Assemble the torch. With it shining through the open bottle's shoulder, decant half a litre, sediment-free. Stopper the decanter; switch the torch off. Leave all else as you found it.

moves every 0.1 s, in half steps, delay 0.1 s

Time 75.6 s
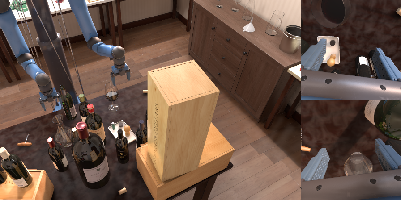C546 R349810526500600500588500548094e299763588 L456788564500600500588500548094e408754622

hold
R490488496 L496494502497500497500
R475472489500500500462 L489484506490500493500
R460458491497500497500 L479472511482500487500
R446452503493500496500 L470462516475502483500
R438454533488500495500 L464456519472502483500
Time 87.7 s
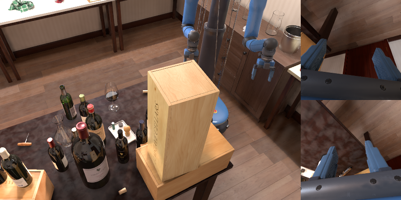C546 R572795609495598481600504495056e575765695 L680777557495594467599501485094e682763644

B531507490
B534508489
B536508488
B538509487
B539509487
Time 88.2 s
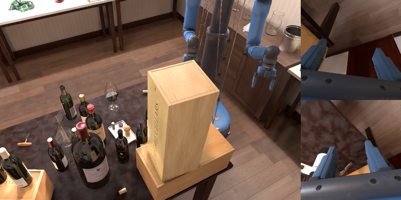C546 R570795594495598481599503491056e576765681 L676777538493594468598500481094e681763627

B539509487
B539509487
B540509486
B540509486
B539509487
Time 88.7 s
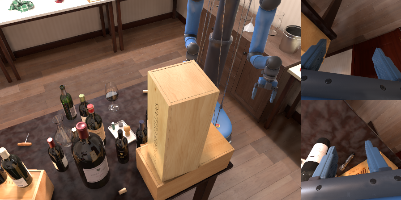C546 R566795574494598481599503485056e577765662 L669777513492594468597500476094e679763602

B537509488
B535508488
B534507488
B532507489
B529507490
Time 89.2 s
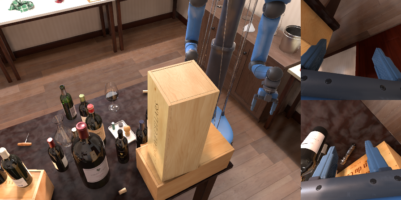C546 R562795557493598482598503481056e576765643 L661777490490594469596501471094e675763579

B525506492
B523505493
B519505493
B516504494
B512503496
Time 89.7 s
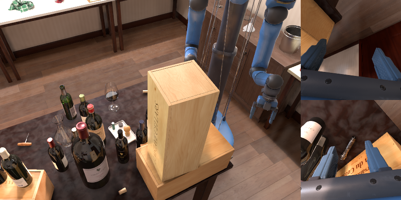C546 R558795545492598482597503478056e576765631 L656777476489594469595500468094e673763563

B508502498
B504501499
hold
hold
hold
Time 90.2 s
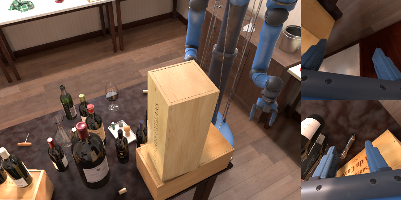C546 R558795543492598482597503477056e575765627 L655777473489594469595500468094e672763559

hold
hold
hold
R494510486500508500500
R487524470499516499500
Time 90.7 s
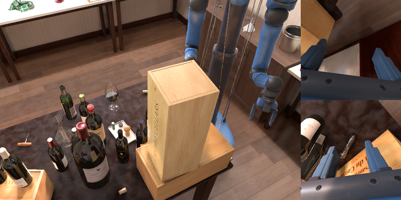C546 R558795543492598482597503476056e575765628 L655777473489594469595500468094e672763559

R482536454500522497500
R476546443500528497500
R469556432501534496500
R466562424501538496500
R466564424501538496500
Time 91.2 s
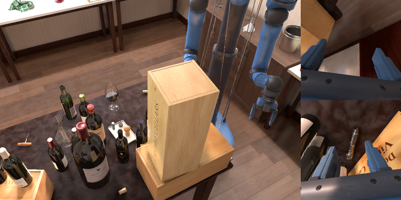C546 R551808527491598485588501452056e573766615 L655777473489594469595500468094e672763559

R466562430501536496500
R471552442503532497500
R478542453503528497500
R484530467501520499500
R489520479500512500500
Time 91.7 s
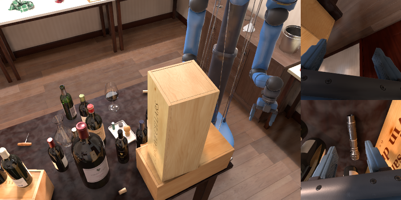C546 R543823511491599491569500427056e568764595 L655777473489594469595500468094e672763559

R495510490500506500500
hold
R500498500
hold
R500502500
R499518499
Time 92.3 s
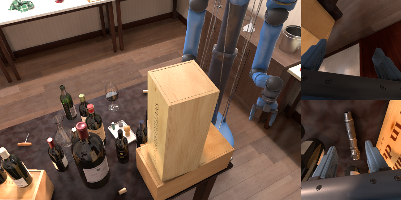C546 R542825509490599492566500425056e567763591 L655777473489594469595500468094e672763559

R497536497
R494554495
R491566495
R491568495
R494566495
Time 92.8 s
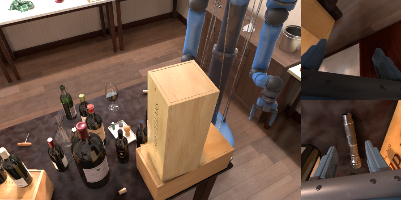C546 R541838508490599492566500425056e566762588 L655777473489594469595500468094e672763559

R494554495
R496542499
R497534497
R497532497
R497528497
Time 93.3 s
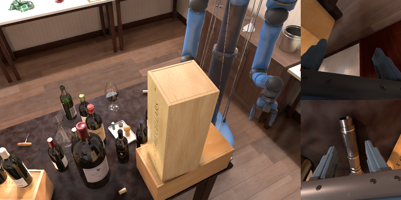C546 R539853506490599492566500425056e564759580 L655777473489594469595500468094e672763559

R499524499500500500460
R499514499500500500460
R500504500500500500460
hold
R500498500
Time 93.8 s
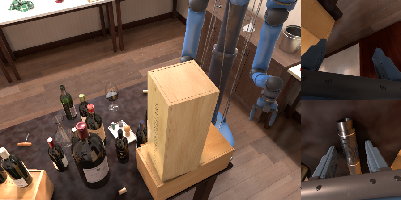C546 R539856506490599492566500425054e563757577 L655777473489594469595500468094e672763559

R500500500499500499460
R500500500499500499468
R500500500500500500500
hold
hold
R500496500
